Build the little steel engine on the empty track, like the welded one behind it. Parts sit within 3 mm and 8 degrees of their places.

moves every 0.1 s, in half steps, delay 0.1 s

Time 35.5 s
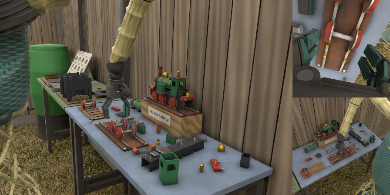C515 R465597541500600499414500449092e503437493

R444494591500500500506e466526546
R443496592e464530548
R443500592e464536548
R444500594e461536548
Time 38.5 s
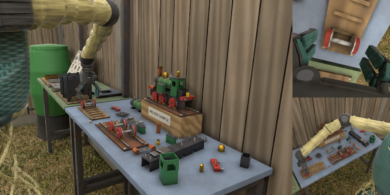C515 R414600627501600500414500449098e458483532

R499530501e501536499
R499526501e500532500
R499518499e499518501
R500510497e499506501
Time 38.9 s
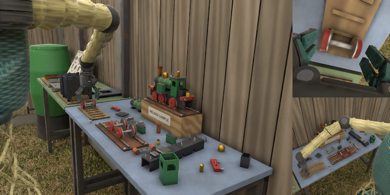C515 R414606627500600499414500449098e458491531

Re499500501
hold
R500500500500500500471
hold
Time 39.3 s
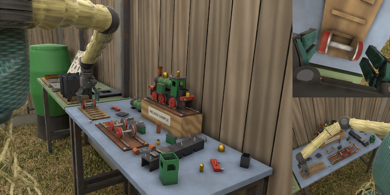C515 R414606627500600499414500449098e458491531

hold
hold
hold
hold
hold
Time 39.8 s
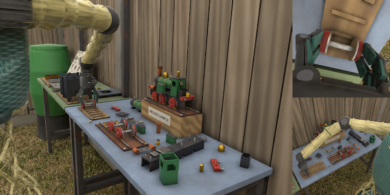C515 R414606627500600499414500449080e458491531

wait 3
R500486500
R501476499
R507466490
R514462474
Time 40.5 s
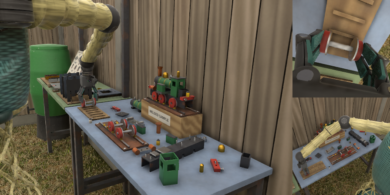C515 R414603626501600500414500449080e460487531

R529466450e556450480
R542478429e572448470
R552486416e579448462
R554490410e577450458
